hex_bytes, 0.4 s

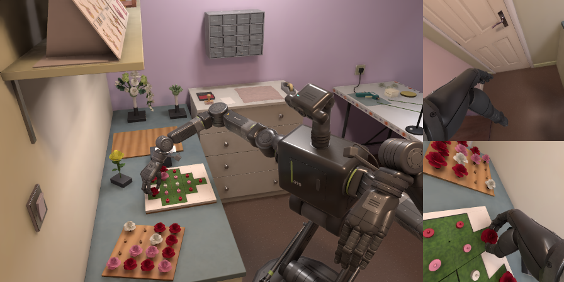R -294 916 1231, -3 100 3, -61 1 -79, 35, tips 15 21 125, 24 70 125, 6 73 125, -10 40 63, -21 39 57. L 302 553 522, 0 100 0, 74 0 67, 96, tips 15 12 123, 21 -106 124, 4 -106 125, -13 -107 122, -28 -104 102. Base. Camera 973, -1 48 88, 100 3 0

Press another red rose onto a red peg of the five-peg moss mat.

8167F98B6800800800C9E80080080080080080080080080080180B7EE7FA80E7E57EB80F7FF800800800000800800800800800800800800800800800800800800800800800800
